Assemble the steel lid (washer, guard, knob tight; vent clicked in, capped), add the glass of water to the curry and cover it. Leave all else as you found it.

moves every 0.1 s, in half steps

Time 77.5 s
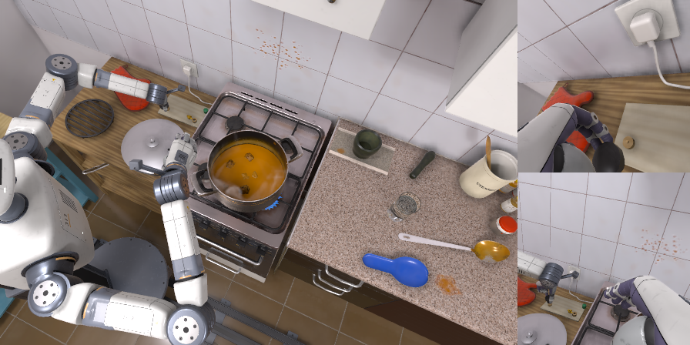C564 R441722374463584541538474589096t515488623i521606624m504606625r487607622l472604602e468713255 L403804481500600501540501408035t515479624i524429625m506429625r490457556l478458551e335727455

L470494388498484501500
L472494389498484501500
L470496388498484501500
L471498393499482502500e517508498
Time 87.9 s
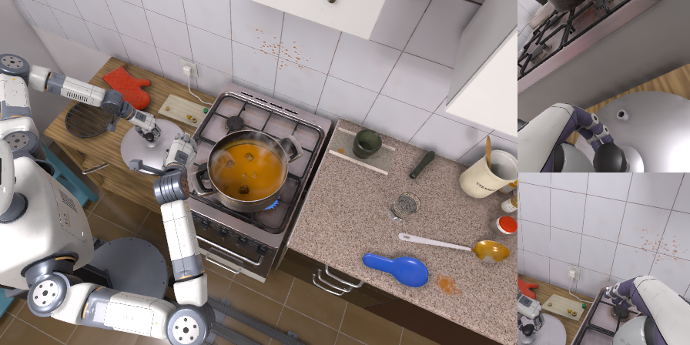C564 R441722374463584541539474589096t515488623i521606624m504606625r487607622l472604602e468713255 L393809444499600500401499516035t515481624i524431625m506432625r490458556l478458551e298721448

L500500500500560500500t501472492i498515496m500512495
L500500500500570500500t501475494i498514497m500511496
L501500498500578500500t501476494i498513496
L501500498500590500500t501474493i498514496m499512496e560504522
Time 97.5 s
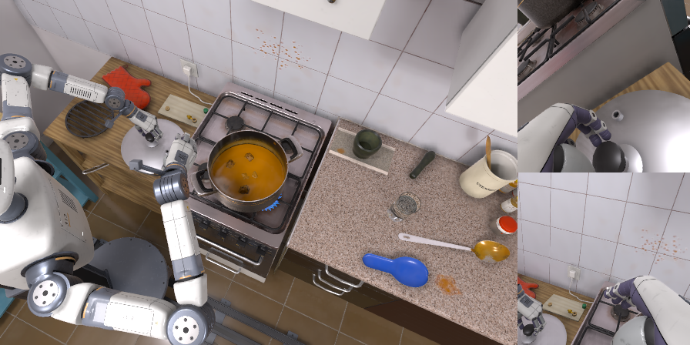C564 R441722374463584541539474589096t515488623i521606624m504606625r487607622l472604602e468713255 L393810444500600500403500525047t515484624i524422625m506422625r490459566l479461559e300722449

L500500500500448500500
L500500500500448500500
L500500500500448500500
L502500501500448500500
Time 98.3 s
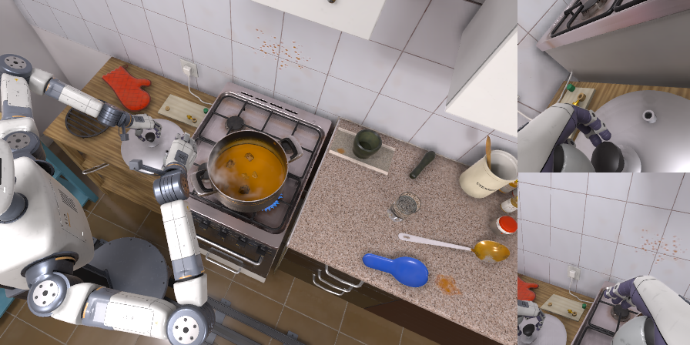C564 R441722374463584540538474589096t515488623i521606624m504606625r487607622l472604602e468713255 L393810444499600499414499449047t515484624i524422625m506422625r490459566l479461559e299722449

L501498502502406501500e564512525
L501500502502394501500
L501500502502384501500e610518530
L498502499500380500500
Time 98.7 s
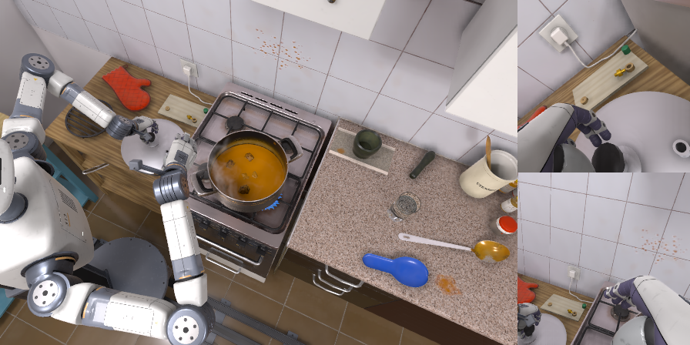C564 R441722374463584540538474589096t515488623i521606624m504606625r487607622l472604602e468713255 L393810445501600500472500404047t515484624i524422625m506422625r490459566l479461559e315725454

L498500499501382502500e619522513
L498502499499380502500
L500500500499394502500t500495500i500505500m500505500
L499502498499428504500
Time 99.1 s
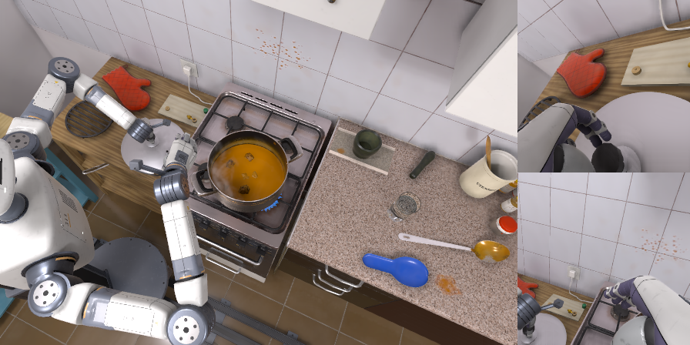C564 R441722374463584540539474589096t515488623i521606624m504606625r487607622l472604602e468713255 L393809445501600500546500411043t515482624i524425625m506424625r490459566l479461559e334730455

L499500498499462504500i500505500m500505500
Lt501501500i500505500m500505500
L500500500500496500500i500505500m500505500
Lt501497500i500501500m500501500
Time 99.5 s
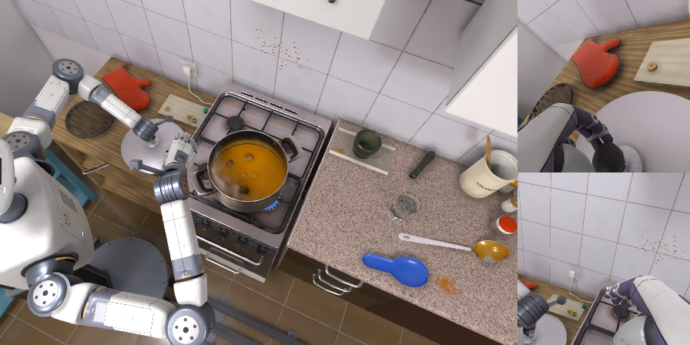C564 R441722374463584540538474589096t515488623i521606624m504606625r487607622l472604602e468713255 L392809445500600500556500417039t514483624i524429626m506429626r490459566l479461559e338731455

Lt502482497i499506499m500505498r500500498l500500499
Lt503468492i498512497m500511496r500500497l500500497
Lt504464488i498516495m499515494l501500497
L499500502500514500500i498517495m499516494r500500497
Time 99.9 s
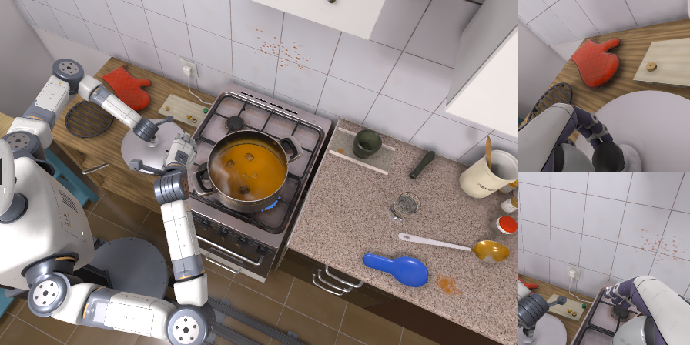C564 R441722374463584541539474589096t515488623i521606624m504606625r487607622l472604602e468713255 L393810444500600500555500416034t514478624i524429625m506429625r491459563l479461557e338732455

L499500502498556499500t504465488i498519495m499518494r500500497l501499498e466482503
L499500502498594499500l500500498
L500500500500614500500r499500497l500500498
L500500500500618500500i498519494l500500498
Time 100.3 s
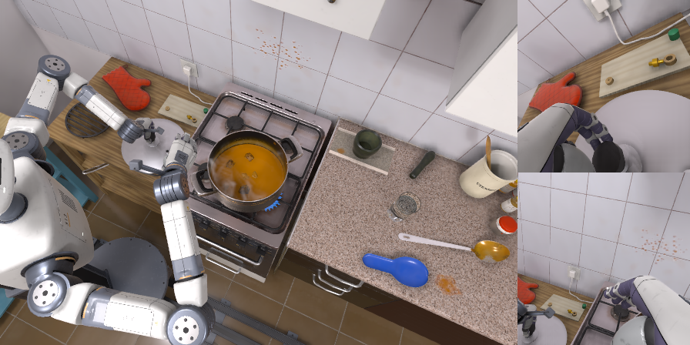C564 R441722374463584541538474589096t515488623i521606624m504606625r487607622l472604602e468713255 L393810445499600500494500400034t515479624i524429626m505430625r490459559l479460554e327728455

L501502498500620500500r500499497l500499498
L501500498499618498500
L499500498499612498500
L498502499498604499500r499499498l500499498
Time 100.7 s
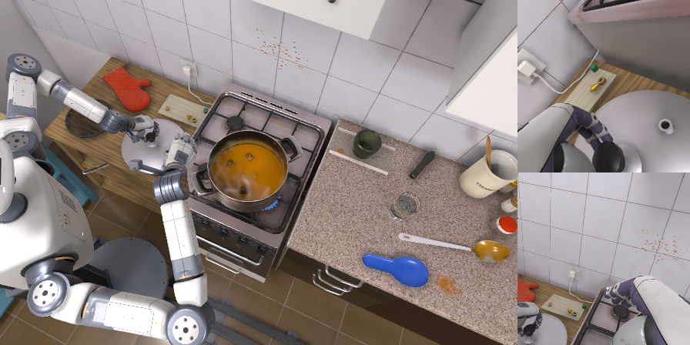C564 R441722374463584541538474589096t515488623i521606624m504606625r487607622l472604602e468713255 L393810444499600500424499435034t515479624i524429625m505430625r490459557l479459552e305723451

L500502500500588500500
L500502500501570498500
L500502500499560498500
L499502502498558499500t502464488r500499500
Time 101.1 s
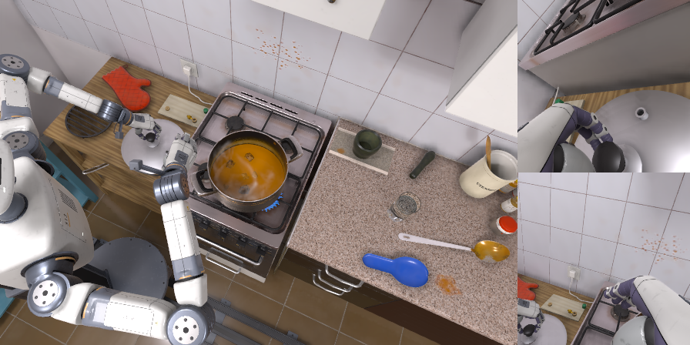C564 R441722374463584541539474589096t515488623i521606624m504606625r487607622l472604602e468713255 L393810444499600500402499479034t515479624i524429625m505430625r490458556l478458551e298721448

L499502502498554499500
L499502502500552500500
L499502502500552500500
L500502500500552500500
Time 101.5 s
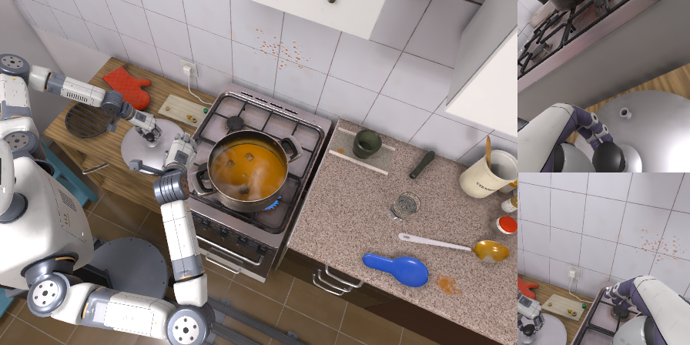C564 R441722373463584541539474589096t515488623i521606624m504606625r487607622l472604602e468713255 L393810444499600500401499515034t515479624i524430625m505430625r490457556l478458551e298721448

L500502500500554500500
L500502500500562500500
L500502500500572500500
L501500498498580499500e551504520
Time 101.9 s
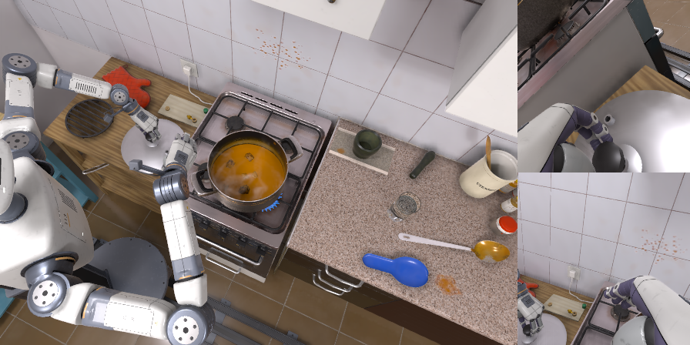C564 R441722374463584541538474589096t515488623i521606624m504606625r487607622l472604602e468713255 L393810444500600500418499557034t515479624i524430625m505430625r490457556l478458551e303723450

L501502498498592499500t501464487
L501502498500608500500e587508523
L501502498500616500500
L500502500500620500500e605508516
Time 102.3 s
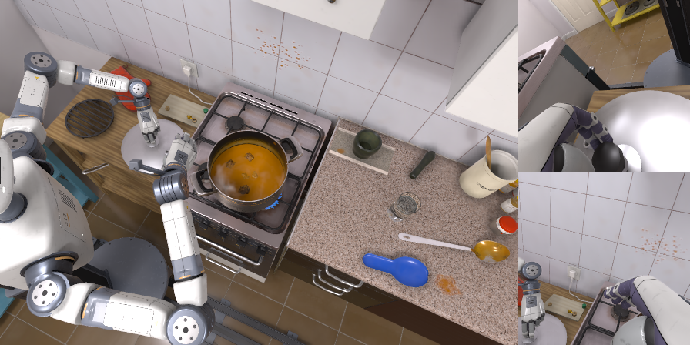C564 R441722374463584540538474589096t515488623i521606624m504606625r487607622l472604602e468712255 L393810444500600500468500595034t513479624i524430625m505430625r490457556l478458551e319724454

L500502500500620500500
L498502499500616500500t502471491i498515496m500514495e594504505
L498500499501586502500t500489498i499506499m500505498
L499500502501550502500t500501500i500499500m500499500
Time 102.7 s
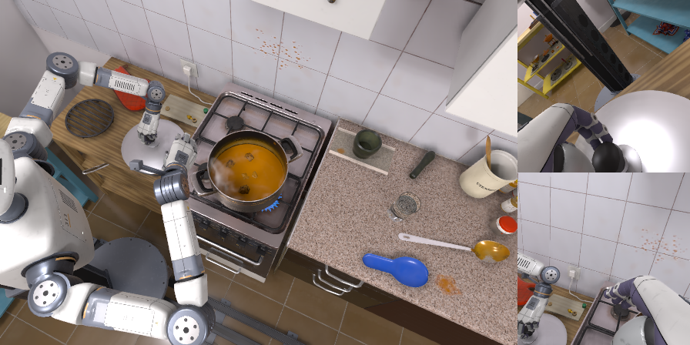C564 R441722373463584540539474589096t515488623i521606624m504606625r487607622l472604602e468713255 L393810444500600500545500589036t513480624i523429625m505429625r490457556l478458551e336725456

L499502502501522502500t500503500i500497500m500497500
Lt500504500i500496500m500496500
Lt500506500i500493500m500493500r500501502l500501501
L500500500500500500500t501504500i500495500m501495500r500502506l501502505
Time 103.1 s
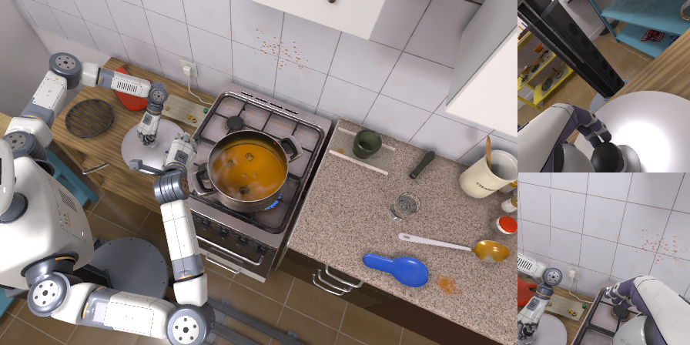C564 R441722374463584541538474589096t515488623i521606624m504606625r487607622l472604602e468713255 L393810444500600500550500586045t514484624i523424625m505425626r490458556l478459551e338725455

Lt501501500i500498500r500501504l500501504
L500500500500480500500t501499500r500501503l500501503
L500500500500436500500r500500502l500500502
L500500500500398500500e421492500
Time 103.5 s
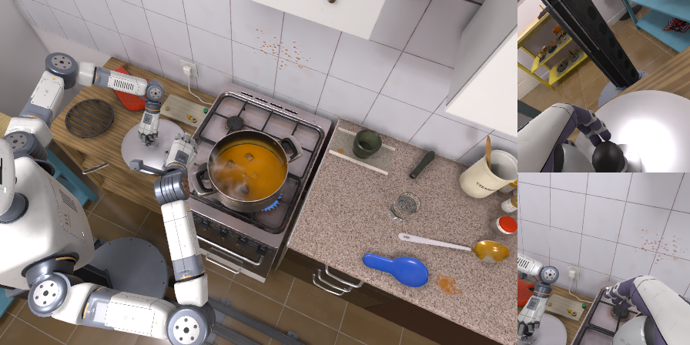C564 R441722374463584541539474589096t515488623i521606624m504606625r487607622l472604602e468713255 L393810444500600500524500597048t515485624i523422625m506422626r490459562l478460556e335726456

L498500499500382500500t500499500r500500502l501500502
L500500500501382498500r500500502
L500500500501380498500r500500502l500500502
L500498500500384500500r500500502l500500502
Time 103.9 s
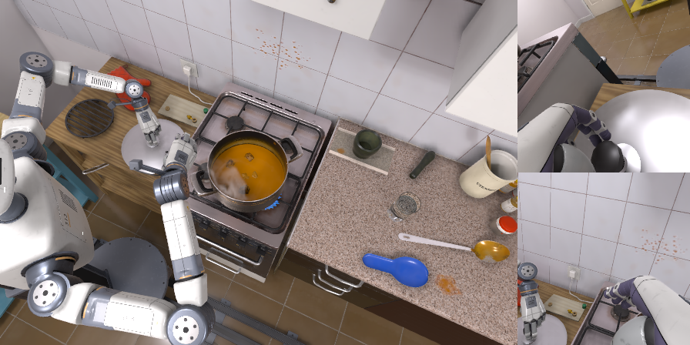C564 R441722374463584541539474589096t515488623i521606624m504606625r487607622l472604602e468713255 L393810444499600500445499584048t515484624i523422625m506422626r490459564l478461558e315724454

L500498500500396500500
L500500500501404498500
L500500500501422498500r500501501
L500498500501436498500
